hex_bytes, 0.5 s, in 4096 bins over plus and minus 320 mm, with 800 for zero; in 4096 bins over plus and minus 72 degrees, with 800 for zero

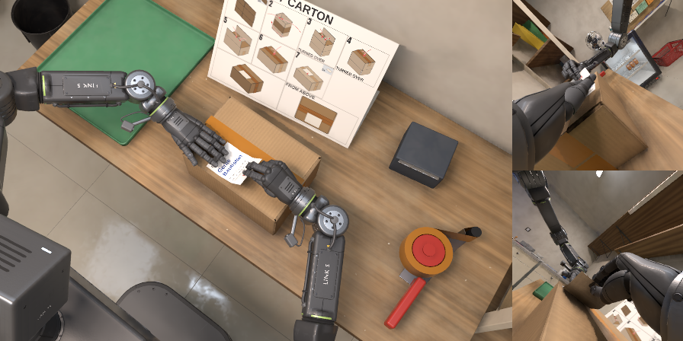R -14 1020 391, -70 48 53, -38 -88 29, 0, tips 12 37 103, 19 44 105, 5 44 104, -9 36 47, -19 35 42. L -138 1086 462, 31 91 -26, -74 41 54, 25, tips 46 -88 62, 22 -121 81, 3 -128 86, -14 -121 82, -33 -101 75. Base. Camera 1182, 0 93 36, 100 0 0

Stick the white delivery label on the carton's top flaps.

80680C7FD800800800FFF7FD7AC82D80B84A82680B83C82C8008008008008008008038368748008097FCB3280080080080080A8088008008008008008007FC7FC7FA800800800
